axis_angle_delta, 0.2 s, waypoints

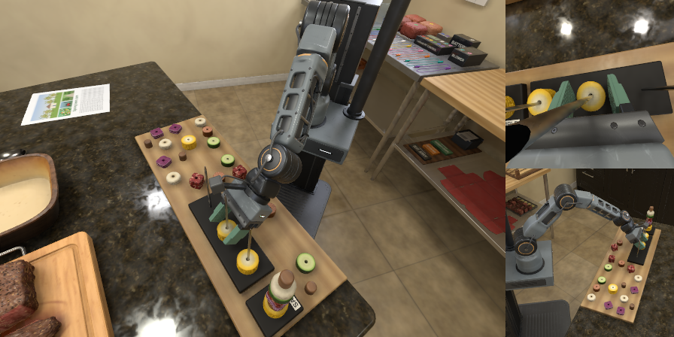R 685 -4 63, 62 -35 -70, -49 -87 0, 54. Base. Camera 908 151 552, -62 -27 -74, -45 89 5

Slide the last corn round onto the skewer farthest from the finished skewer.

position: -1.6 0.4 1.3; rotation: -0.99 0.12 -0.01 0.5; gripper: 5.7
base: 0.0 0.0 0.0
